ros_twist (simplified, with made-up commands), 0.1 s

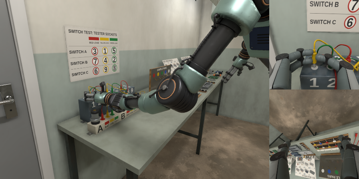R 428 -293 223, 42 -15 -89, -6 98 -19, 126, tips 0 -75 146, 12 74 147, -12 74 147. L 621 594 161, 87 50 -1, 50 -87 -3, 4, tips 0 11 129, 12 -10 130, -12 -10 130. Base. Camera -226 696 420, 88 -39 -28, -40 -91 1

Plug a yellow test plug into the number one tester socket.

right_twist: {linear: {x: 0.000, y: 0.000, z: 0.000}, angular: {x: 0.00, y: 0.00, z: 0.00}}
right_gripper: {position: 0.126}
right_thumb: {thumb_x: 0.000, thumb_y: 0.000, thumb_z: 0.000}
right_index: {index_x: 0.000, index_y: 0.000, index_z: 0.000}
right_middle: {middle_x: 0.000, middle_y: 0.000, middle_z: 0.000}
left_twist: {linear: {x: 0.001, y: 0.002, z: -0.006}, angular: {x: 0.00, y: 0.00, z: 0.00}}
left_gripper: {position: 0.000}
left_thumb: {thumb_x: 0.000, thumb_y: 0.000, thumb_z: 0.000}
left_index: {index_x: 0.000, index_y: 0.000, index_z: 0.000}
left_middle: {middle_x: 0.000, middle_y: 0.000, middle_z: 0.000}
cmd_vel: {linear: {x: 0.000, y: 0.000}, angular: {z: 0.00}}
